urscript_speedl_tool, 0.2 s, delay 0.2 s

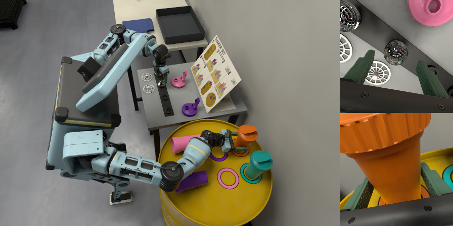R 394 1006 558, 97 23 6, 6 0 -100, 77. L -48 999 1025, 1 100 0, 61 -1 -80, 72. Base. Camera 1078, 1 80 60, 100 -1 0

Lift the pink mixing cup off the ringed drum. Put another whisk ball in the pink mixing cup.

speedl(in_tool([0.007, 0.000, -0.167, 0.09, -0.01, -0.02]), a=5) # right
rq_move(10) # right
speedl(in_tool([0.000, 0.000, 0.000, 0.00, 0.00, 0.00]), a=5) # left
rq_move(87) # left
set_base([0.000, 0.000, 0.00])
